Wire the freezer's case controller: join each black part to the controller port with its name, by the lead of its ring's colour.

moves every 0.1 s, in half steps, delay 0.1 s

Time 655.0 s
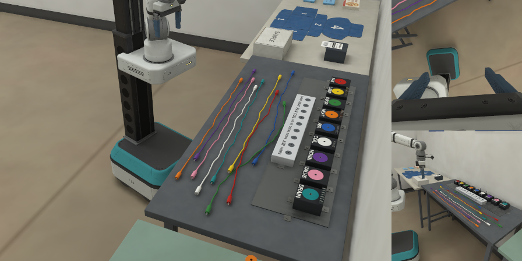C536 R476668648500600500434500425110e457600738

hold
B501500498
B503500492
B506500483
B509500471
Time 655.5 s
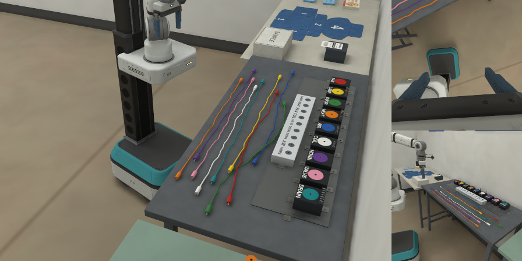C536 R476668647500600500434500425110e457600737

R499500498 B512500459
B515499449
B518499438
B520499429
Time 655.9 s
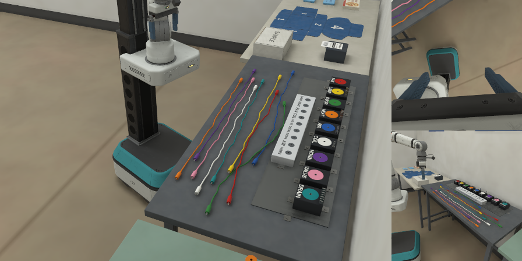C536 R471667641500600500428500431110e460600733

B522498420
R498500501 B524497410
B527497403
B528496398
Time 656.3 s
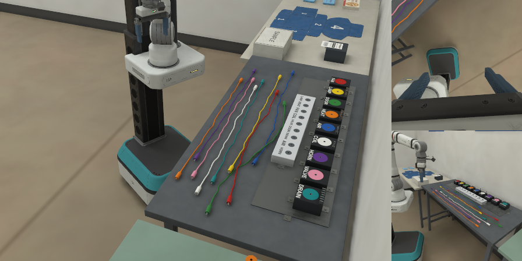C536 R459668631500600500418500443110e463600725

R499500498 B530495391
R497500499500502500500 B531494386
B531494386
B530494385
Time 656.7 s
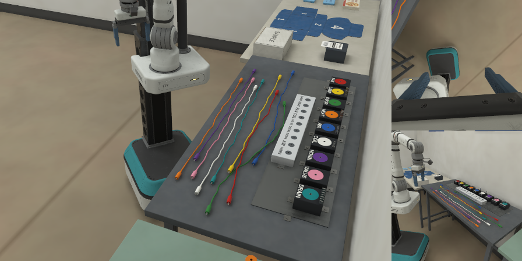C536 R440668621500600500406500465110e466600711

B533490390
B533490400
B528495407
B529490414
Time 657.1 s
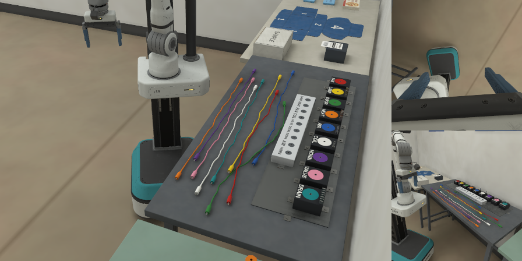C536 R413668619500600501400500495110e465600697

B529487425
R491508491 B525491430
B523490433
B524485444
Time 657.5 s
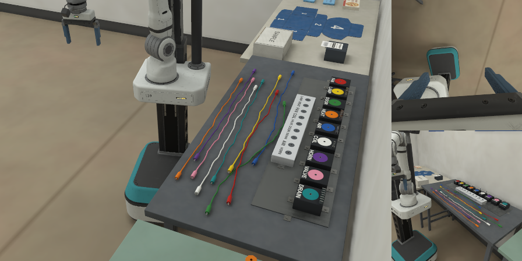C536 R395667622499600500402499518110e462600685

B519488445
B515488448
R509494504 B515484460
B512484466
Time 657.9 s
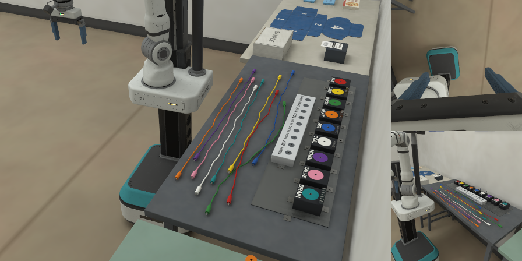C536 R380667625499600500406499535110e457600675

R499500498500498500500 B508485472
B506484479
R498500501 B504483484
R498504496
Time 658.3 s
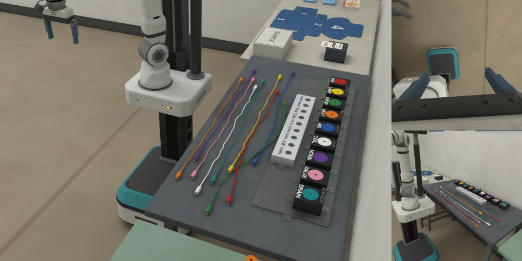C536 R373667626499600500408499540110e454600671

B501483497
R502498504 B503483508
B506483524
B510484545
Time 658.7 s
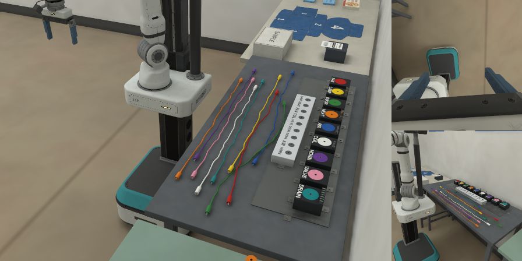C536 R373668625500600500409500541110e454600670

R502498499 B513484568
B515485589
R502500495 B517486607
B518487621
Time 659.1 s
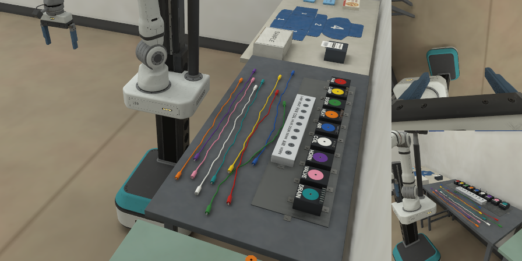C536 R377668612500600500405500532110e453600665

R502500499500498500500 B519488631
B519489638
B519491640
R500500500 B518492639
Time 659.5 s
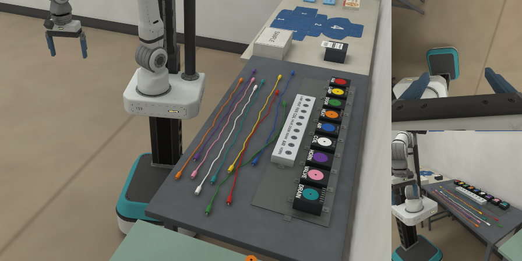C536 R390668590500600500401500512110e454600657

B516493634
B513493625
B513497607
B511498590
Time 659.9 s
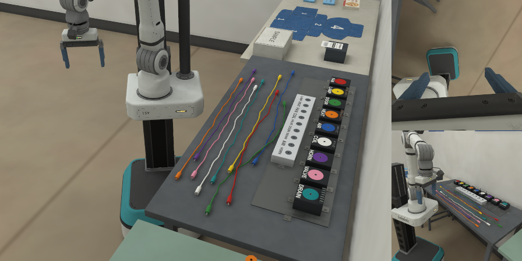C536 R410667570500600500401500488110e456600650

R500500500 B506496571
R490498508 B503499548
R503500501500502500500
R500500500
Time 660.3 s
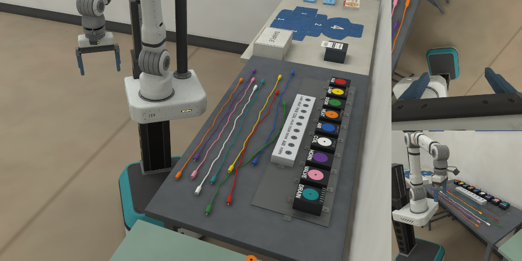C536 R423668561499600500403499475110e459600646

hold
R499500498
hold
hold
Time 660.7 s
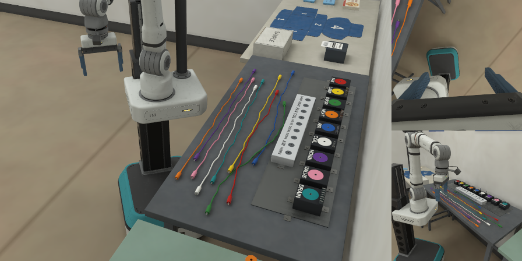C536 R424668561500600500403500475110e459600646

hold
hold
R500500500
hold
